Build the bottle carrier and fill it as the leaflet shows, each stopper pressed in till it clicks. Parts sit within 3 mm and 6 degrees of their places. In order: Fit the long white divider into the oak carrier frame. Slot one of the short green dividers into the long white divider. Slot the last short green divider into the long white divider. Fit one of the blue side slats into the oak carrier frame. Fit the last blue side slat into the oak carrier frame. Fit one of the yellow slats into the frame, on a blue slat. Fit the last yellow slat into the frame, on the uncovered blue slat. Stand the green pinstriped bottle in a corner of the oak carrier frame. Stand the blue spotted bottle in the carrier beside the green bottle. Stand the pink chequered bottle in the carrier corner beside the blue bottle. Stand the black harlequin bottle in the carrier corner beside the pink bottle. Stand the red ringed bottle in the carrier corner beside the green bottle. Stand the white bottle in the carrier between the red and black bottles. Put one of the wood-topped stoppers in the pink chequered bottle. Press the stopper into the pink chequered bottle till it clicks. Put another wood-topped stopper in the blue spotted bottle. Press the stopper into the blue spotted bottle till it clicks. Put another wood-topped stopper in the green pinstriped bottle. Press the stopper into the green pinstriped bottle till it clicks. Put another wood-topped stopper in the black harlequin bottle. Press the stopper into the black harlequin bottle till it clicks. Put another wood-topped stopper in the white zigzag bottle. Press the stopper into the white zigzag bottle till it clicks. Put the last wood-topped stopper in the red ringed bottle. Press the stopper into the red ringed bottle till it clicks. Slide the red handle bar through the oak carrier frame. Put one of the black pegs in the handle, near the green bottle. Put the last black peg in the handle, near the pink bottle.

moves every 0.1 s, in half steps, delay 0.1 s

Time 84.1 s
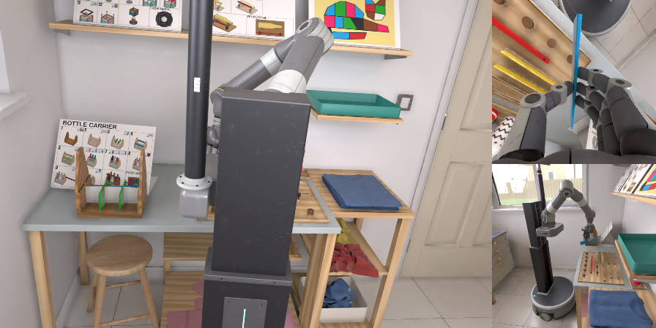C522 R480650605494600493432491428000t500488675i530511678m500511678r470511677e554520574

R408476452498442501500e446508531
R407478453500444500500e441510532
R406480459500450500500
R402482464501456502500
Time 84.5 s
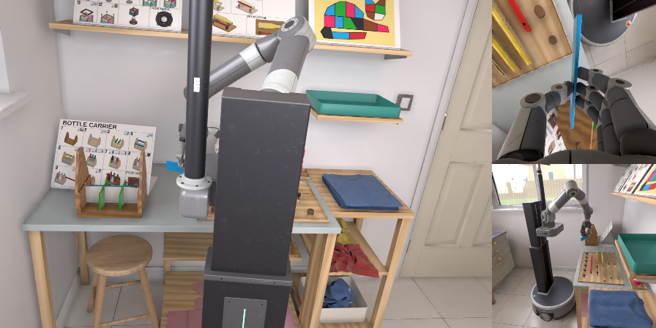C522 R460644594498600491471490405000t500488675i530511678m500511678r470511677e541520580

R400484468501464502500
R399488473501472502500
R396492479501480502500e415524524
R395496484501488502500
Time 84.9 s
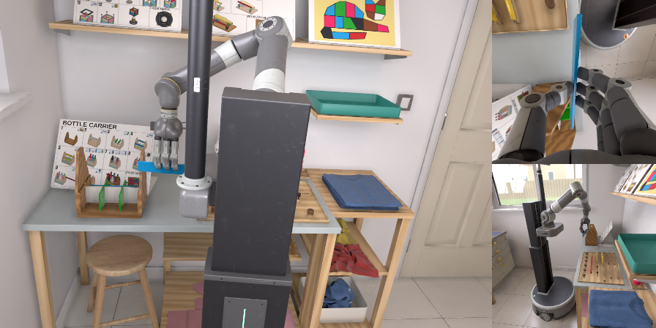C522 R437641587500600491500491400000t500488675i530511678m500511678r470511677e522522586

R394500490501492502500
R395504494501494502500
R395512497501496502500e409540509
R397518500500498500500e409546506
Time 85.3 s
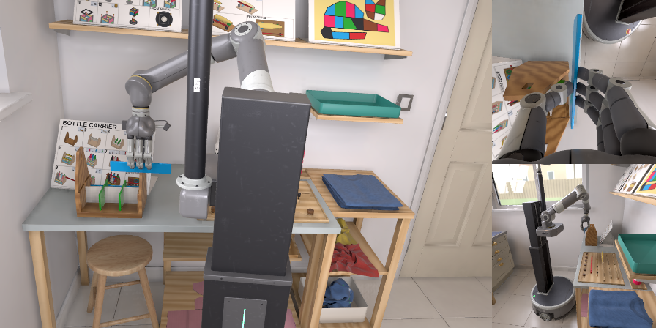C522 R414641584501600492508492401000t500488675i530511678m500511678r470511677e502529589

R400526503498498501500e411550502
R407534503e416554498
R432540504500498503500
R462540503
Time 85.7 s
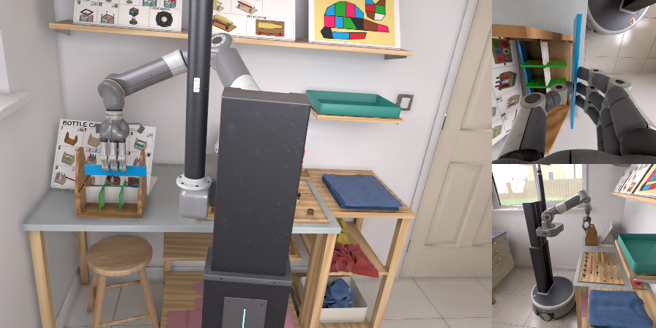C522 R391647585502600490509490401000t500488675i530511678m500511678r470511677e481540590

R487526502
R498510501
hold
R500500500500500500500
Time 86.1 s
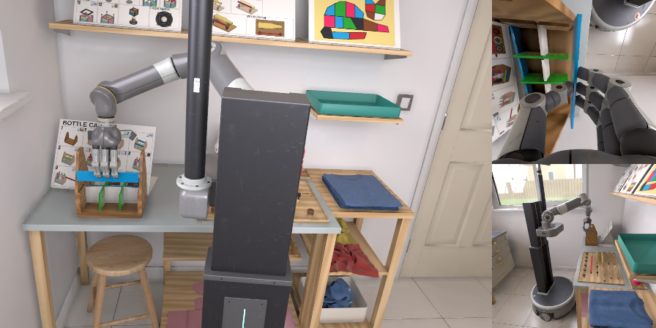C522 R386653585501600490510490401000t500488675i530511678m500511678r470511677e476545590

hold
hold
R501504502497500500500t500527485i500484493r500485493
R501512504
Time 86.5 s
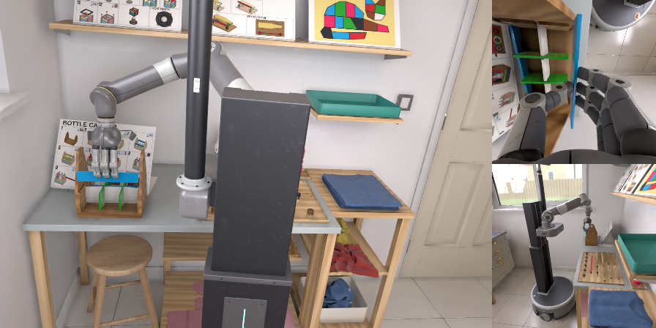C522 R386653585501599490510490401000t500488675i530511678m500511678r470511677e476545590

R501522504499500498500
R500526500
R499528498
R501530502
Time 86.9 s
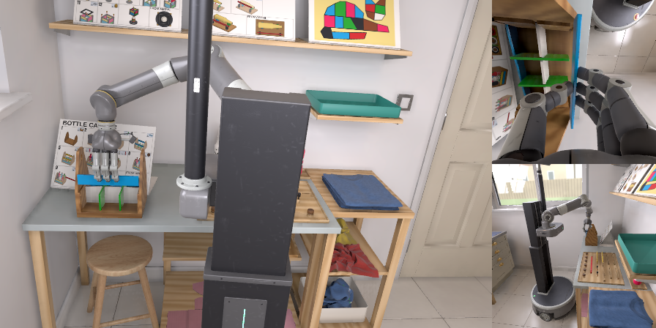C522 R386657585502599489510488401000t500488675i530511678m500511678r470511677e475548591

R501530502
R502530499
R502534499
R500540500e495528506
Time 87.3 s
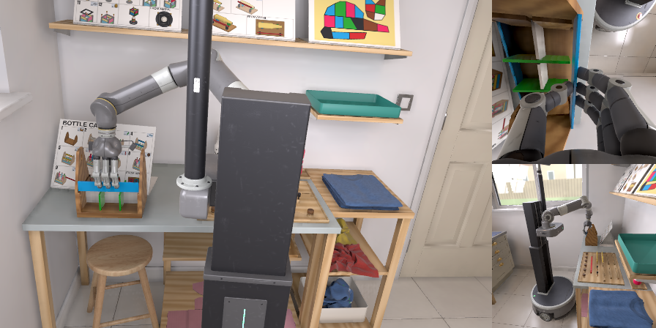C522 R386664586502599489510488401000t500488675i530511678m500511678r470511677e473552591

R500550500e493536508
R500556500e492538506
R502558499
R500552500
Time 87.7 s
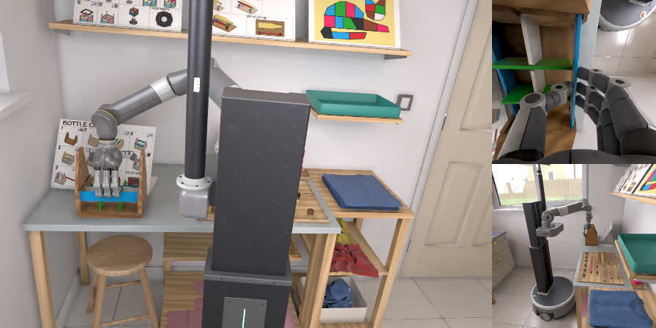C522 R386675586502599488510488401000t500488675i530511678m500511678r470511677e472560593

R500540500
R502524499
R500510500
R502504499
